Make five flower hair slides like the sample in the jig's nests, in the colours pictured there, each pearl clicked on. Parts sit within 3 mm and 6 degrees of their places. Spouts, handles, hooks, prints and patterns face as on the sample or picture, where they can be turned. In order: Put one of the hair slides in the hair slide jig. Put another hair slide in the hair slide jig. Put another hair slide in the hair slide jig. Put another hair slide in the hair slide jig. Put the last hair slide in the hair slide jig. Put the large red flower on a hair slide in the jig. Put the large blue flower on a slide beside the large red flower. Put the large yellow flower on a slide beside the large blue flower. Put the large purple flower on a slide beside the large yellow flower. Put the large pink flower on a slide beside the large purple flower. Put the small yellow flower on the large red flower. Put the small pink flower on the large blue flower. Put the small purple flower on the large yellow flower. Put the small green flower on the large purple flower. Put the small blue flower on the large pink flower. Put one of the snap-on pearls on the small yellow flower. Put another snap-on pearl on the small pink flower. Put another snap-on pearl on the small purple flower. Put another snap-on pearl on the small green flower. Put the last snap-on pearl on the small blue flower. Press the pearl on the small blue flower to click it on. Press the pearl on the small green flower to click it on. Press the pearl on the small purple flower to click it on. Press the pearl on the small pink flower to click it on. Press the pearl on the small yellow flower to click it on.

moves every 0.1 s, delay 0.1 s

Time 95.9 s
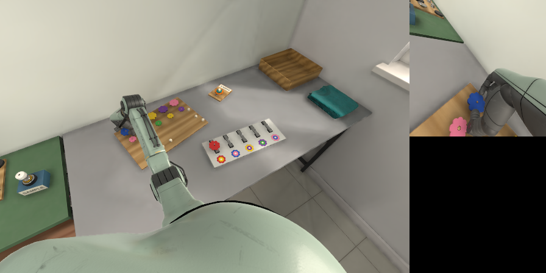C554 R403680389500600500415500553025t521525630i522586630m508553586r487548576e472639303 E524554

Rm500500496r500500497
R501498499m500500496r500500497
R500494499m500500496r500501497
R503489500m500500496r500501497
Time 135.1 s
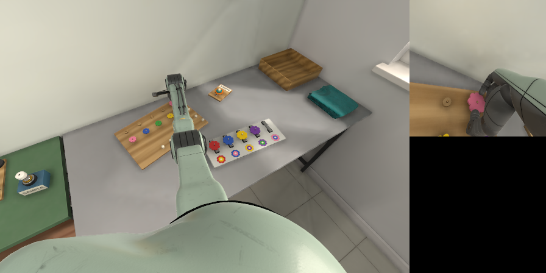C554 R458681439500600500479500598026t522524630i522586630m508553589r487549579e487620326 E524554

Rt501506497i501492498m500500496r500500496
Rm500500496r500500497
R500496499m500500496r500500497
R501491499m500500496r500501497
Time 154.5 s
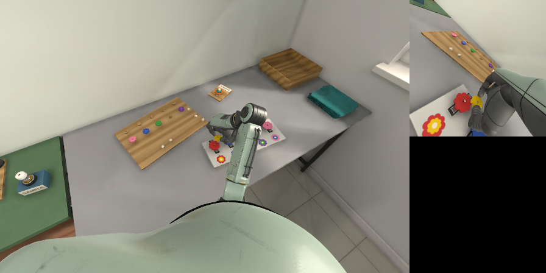C554 R516672372500600500428500569013t522534629i524578631m508554575r487552567e518656283 E524554

R492504489500501500500
R495506492
R498505496
R499504499
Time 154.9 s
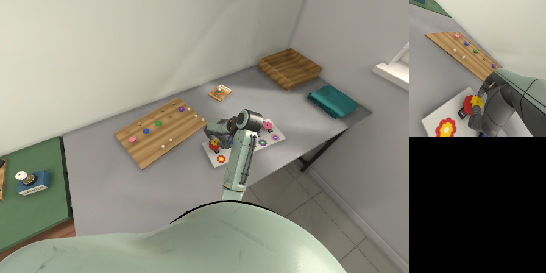C554 R513674368500600500429500571013t522534629i524578631m508554575r487552567e516659278 E524554

R499503500
R500504500
R500504500
R500504500
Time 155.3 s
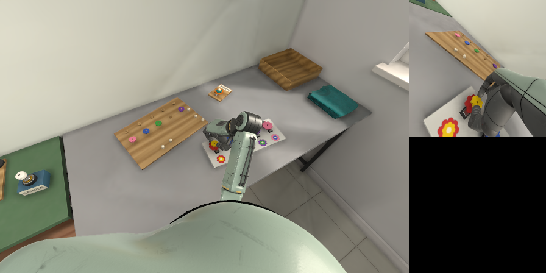C554 R512676367500600500429500571013t522534629i524578631m508554575r487552567e515659277 E524554

R500504500
hold
hold
hold
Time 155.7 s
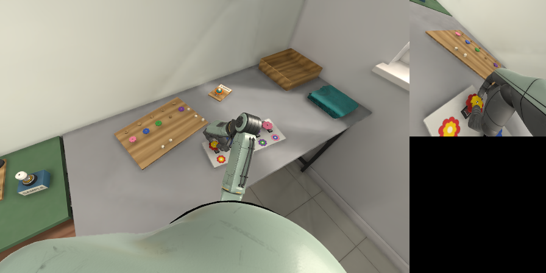C554 R512677367500600500429500571013t522534629i524578631m508554575r487552567e515659277 E524554

R500502500
R500503500t501504499i501495498
Rt500501499i500498499
R500501500t500499500i500501500
hold
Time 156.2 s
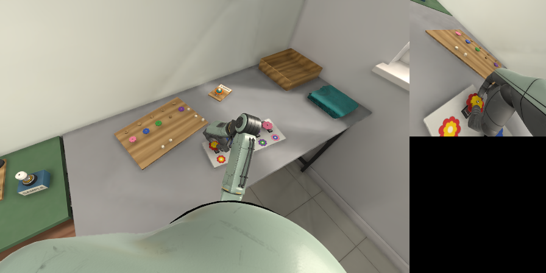C554 R512678367500600500429500571013t523534629i524578631m508554575r487552567e515659276 E524554

Rt500498500i500502500
Rt500497500i500504500m500499505r500498504
Rt499498500i499503500m500499507r500498506
Rm500500507r500499506
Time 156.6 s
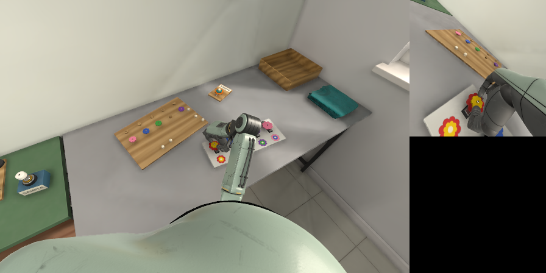C554 R512678367500600500429500571016t523531629i524580631m508554576r487552568e515659276 E524554

R500499499m500500507r500499507
R500497499m500500506r500499506
R500494500m500499505r500498505
R500491501
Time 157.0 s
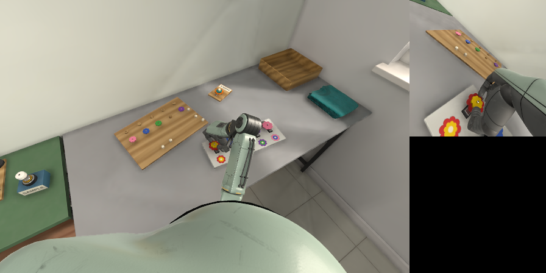C554 R512678367500600500429500571018t522530629i523582631m508553586r487549577e515659276 E524554

R499488500t501499500i500502500m500500502
R495486501t501498500
R489486501
R478488502t500499500
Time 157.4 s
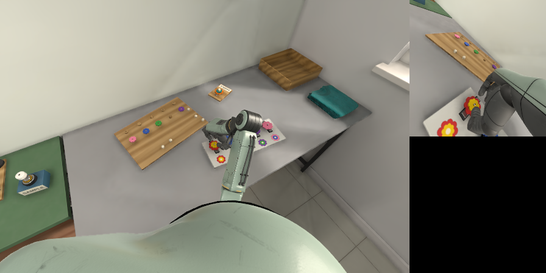C554 R511673367500600500429500571019t522530629i523583631m508553589r487548579e515659278 E524554

R466490503500499500500
R456493504500497500500
R449496505500497500500
R445498505500497500500
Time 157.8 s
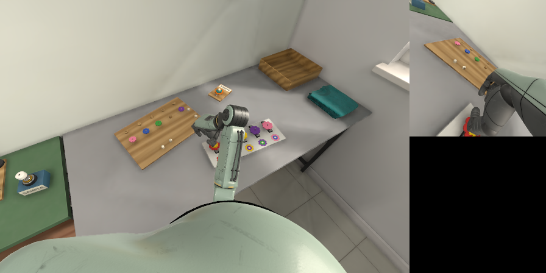C554 R497668369500600500428501569020t522529629i523584631m508553590r487548579e511658281 E524554

R445499505500497501500
R445501505501497501500
R445502505501497501500
R446503505500497501500
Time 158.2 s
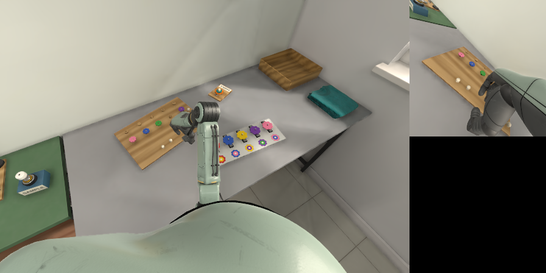C554 R476668371500600499425501567020t522529629i523584631m508553590r487548579e503657283 E524554

R446504505500497501500
R445505505501497501500
R445506505501497500500
R446506505501497501500
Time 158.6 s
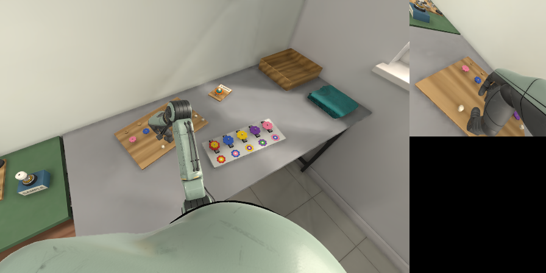C554 R449670373500600499422501562020t522529629i523584631m508553590r487548579e494655286 E524554

R447507505501497501500
R454507505
R462506504500498501500
R471505503
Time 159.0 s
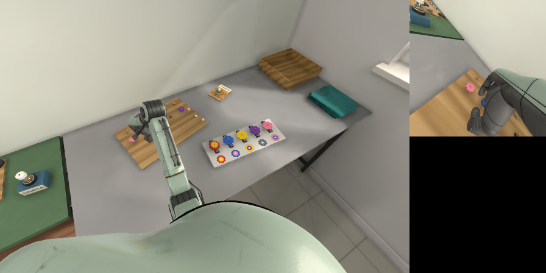C554 R426673375501600500420501559020t522529629i523584631m508553590r487548579e484652290 E524554

R479505503501499501500
R487504502
R493503501
R497502500
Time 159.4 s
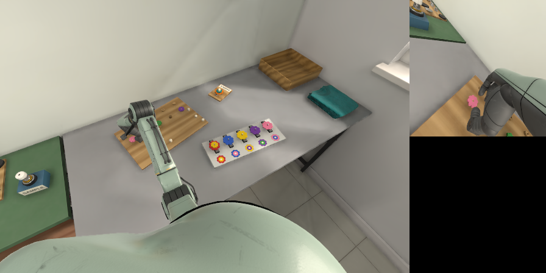C554 R416675376500600500418500558020t522529629i523584631m508553590r487548579e480649292 E524554

R499501500
hold
hold
R500500500
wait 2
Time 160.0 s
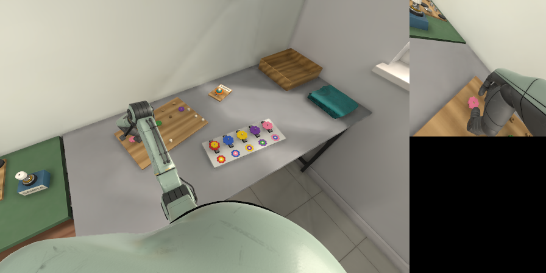C554 R415676377500600500418500558020t522529629i523584631m508553590r487548579e480649292 E524554

R499502500500499500500
R497505501
R497506501
R499507501
R500507500
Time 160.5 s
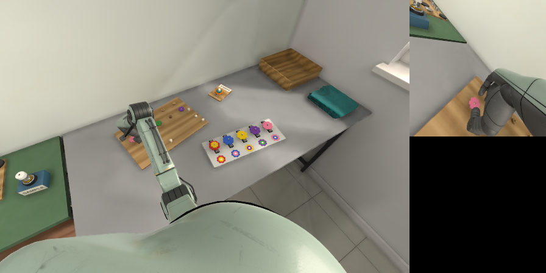C554 R414677377500600500418500557020t522529629i523584631m508553590r487548579e479649292 E524554

R500507500
R500505500
R500503500
R500502500
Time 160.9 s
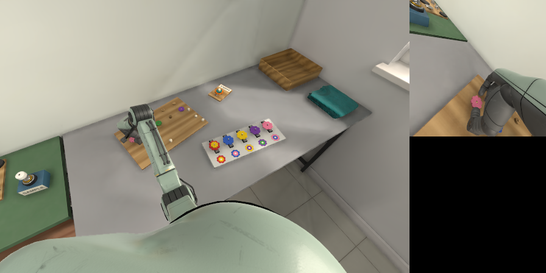C554 R414680377500600500418500557020t522529629i523584631m508553590r487548579e480650292 E524554

hold
hold
hold
Rt500504500i500496500
Rt500505500i501495500
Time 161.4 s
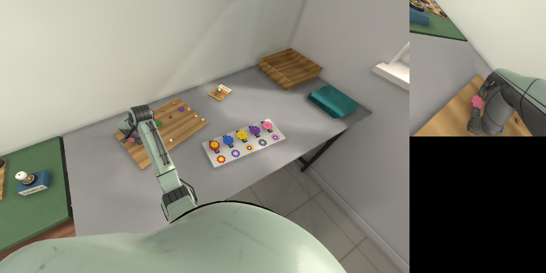C554 R414681377500600500418500557020t522529629i523584631m508553590r487548579e480650291 E524554

Ri501495500
Ri501495500
Rt500502500i500495500
Rt500498499i500499499
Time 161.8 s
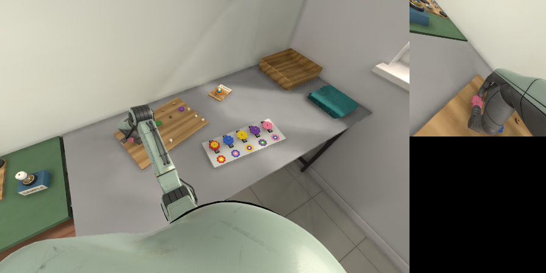C554 R414681377500600500418500557013t522533629i524578631m508553590r487548579e480650291 E524554

Rt500501499i500498498m500500498r500501499
Rt501503498i501496497m500499496r500500496
R500497499i501495498
R500493499t500505498i501493498m500500496r500500496
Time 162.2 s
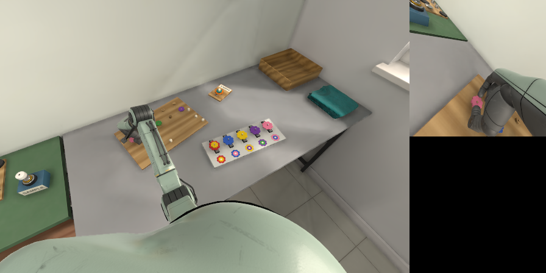C554 R414681377500600500418500557013t523533629i524578630m508552587r487548577e480650291 E524554

R503490500m500500496r500500497
R508487500m500500496r500500497
R517487501m500500496r500501497
R528488501500501500500
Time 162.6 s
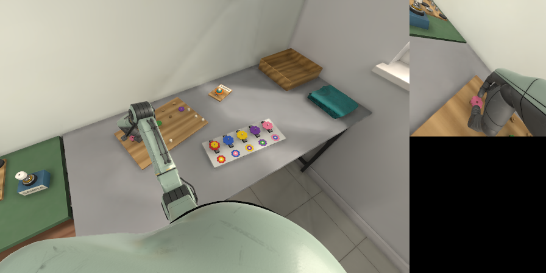C554 R416676377500600500418500557012t523533629i523577631m508552582r487548573e480650292 E524554

R538489502499502500500m500500496r500501497
R547491502499502499500
R552492502500502499500m500501497r500501497
R554494501500502500500
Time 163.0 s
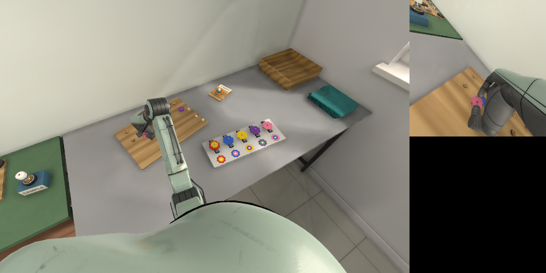C554 R434672378500600500419500559012t523533629i523577631m508552578r487550569e486652291 E524554

R555495502499502500500
R555497502499502499500m500501499r500501499
R554498502499502499500
R554498502500502500500
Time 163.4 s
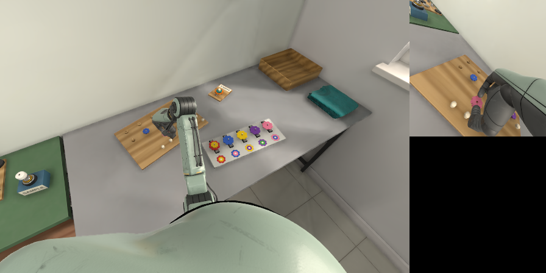C554 R458670378500600500421500562013t523533629i523577631m508554576r487551567e496654289 E524554

R555499502500502500500
R554499502499502499500
R554500502499502499500
R554500502500502499500
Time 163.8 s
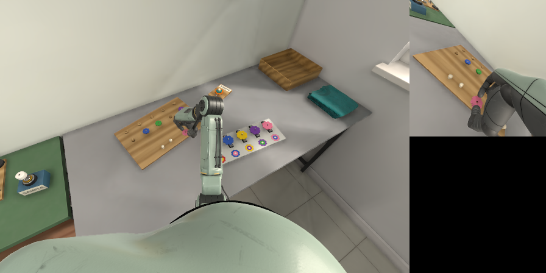C554 R479669379499600500423499564013t523533629i523577631m508554576r487551567e505655289 E524554

R554501502500502499500
R553501502500502499500
R554501502499502499500
R554502502499502500500
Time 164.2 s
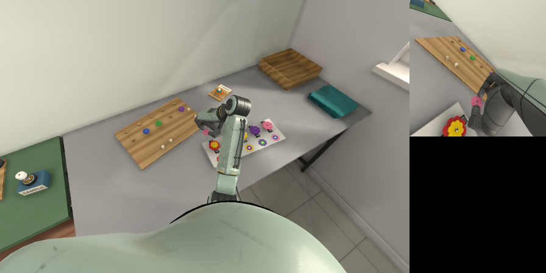C554 R506670380500600500425500566013t523533629i523577631m508554576r487551567e514654290 E524554

R550502502500502500500
R542503501500502499500
R533503501500502499500
R525503501
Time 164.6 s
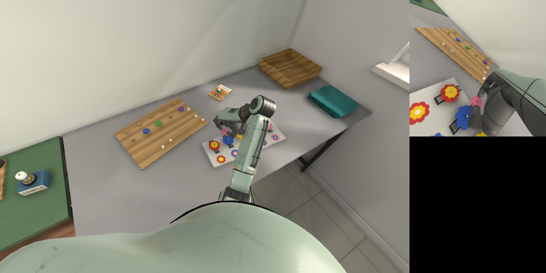C554 R524670380499600500427500568013t523533629i523577631m508554576r487551567e523652291 E524554

R517503501
R510502501
R506502500
hold
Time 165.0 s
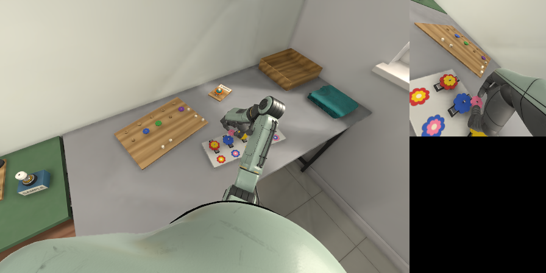C554 R533672380500600500427500569013t523533629i523577631m508554576r487551567e527650292 E524554

R500501500
R500500500500501500500
R500500500
hold
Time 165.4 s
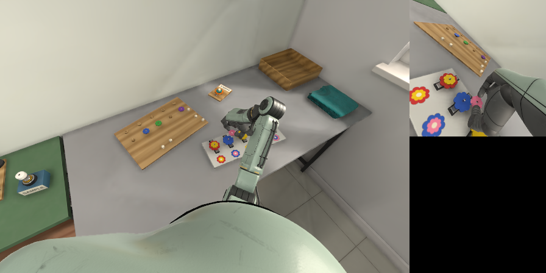C554 R533672380500600500428500569013t523533629i523577631m508554576r487551567e527650292 E524554

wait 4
R496501495499499500500
R492502490
R491503489499499501500
R492504490499499501500
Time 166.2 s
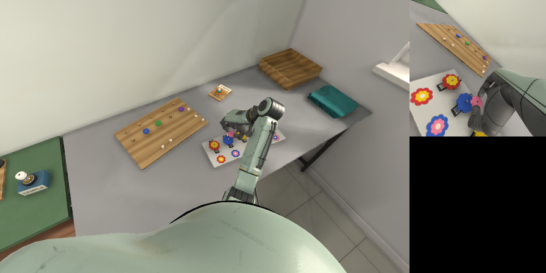C554 R531673378500600499427501569013t523533629i523577631m508554576r487551567e526651290 E524554

R495505493499499501500
R497505496
R499504498
R500503499
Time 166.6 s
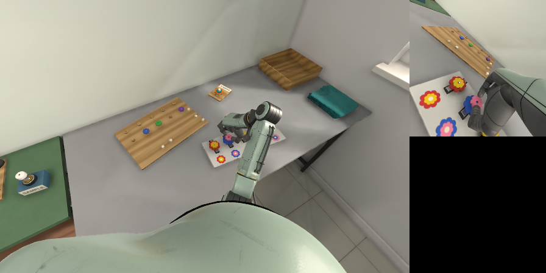C554 R529675375498600498427500568013t523533629i523577631m508554576r487551567e525653288 E524554

R500504500
R500504500t498504498
R500504500
R500503500
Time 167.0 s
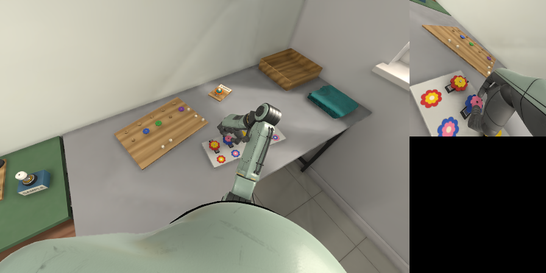C554 R529676375498600498427500568013t523533629i523577631m508554576r487551567e524653287 E524554

R500502500
hold
hold
hold
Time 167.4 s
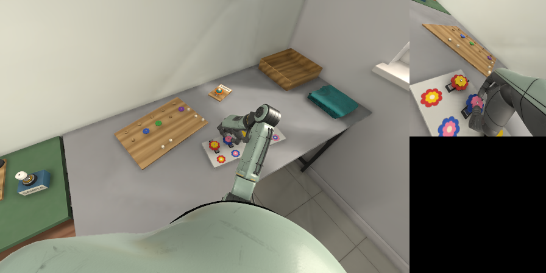C554 R529677375498600498427500568013t521533629i523578631m508554576r487551567e524654287 E524554

R500502500
R500503500t500503498i501494498
R500502500t500501499i500498499
Rt500499500i500501500
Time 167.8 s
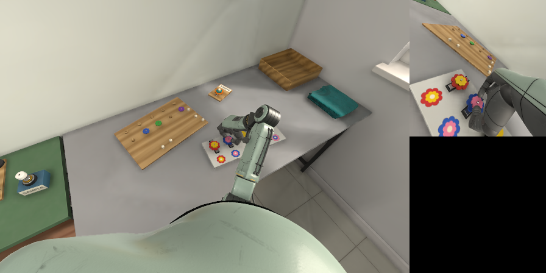C554 R529678375498600498427500568013t521533629i523578631m508554576r487551567e524654287 E524554

hold
Rt500498500i500501500
Rt500497500i499504500m500499505r500499504
Rt501499500m500498508r500499506
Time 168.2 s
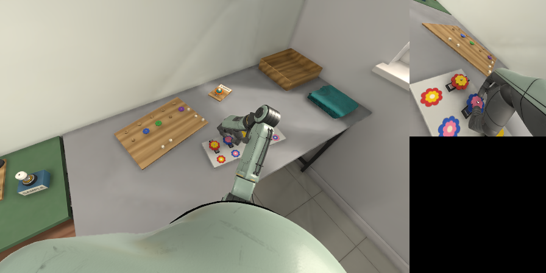C554 R529678375498600498427500568015t521532629i523578631m508554576r487551567e524654287 E524554

Rm500498509r500499506
Rm500500507r500499507
R500497500m500501505r500499506
R500494500m500501504r500499505
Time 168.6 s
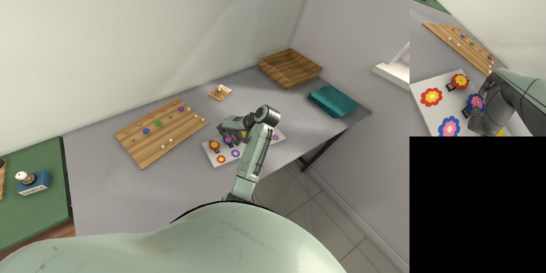C554 R529678375498600498427500568017t522531629i523582631m508552586r487550575e524654287 E524554

R500491500
R500488500t500498500i500501500
R497486503i500502499
R493487506t500498500
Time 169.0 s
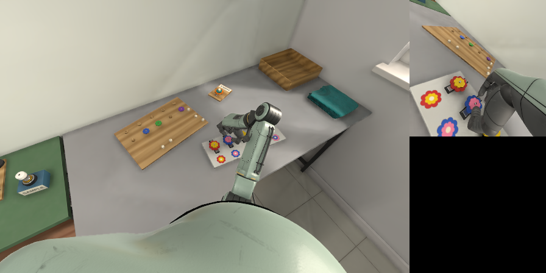C554 R529674375498600498427500568017t522531629i523582631m508553589r487549579e525653288 E524554

R485488513499503500500
R477489520500506500500
R468493527501508500500
R463496531501509500500
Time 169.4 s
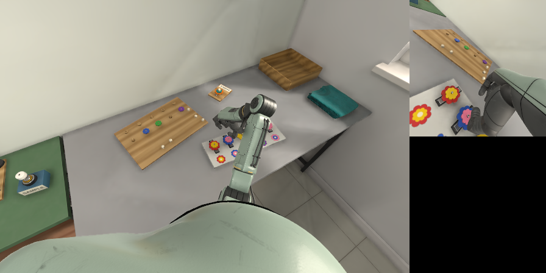C554 R523669380498600497430501571020t522529629i523584630m508553589r487549579e523651292 E524554

R462498533501510499500
R462500533501511499500
R461503533501510500500
R461504533501510500500
